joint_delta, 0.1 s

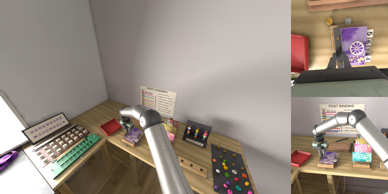R joints -11 54 17 69 -21 58 67, 669 211 71, 7 -5 -100, -58 -82 0, 18. Torso joints 475. Base. Camera 23 139 737, 88 -11 -46, -12 -99 0

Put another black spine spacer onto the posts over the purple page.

R499508497505499487502482 B500500500
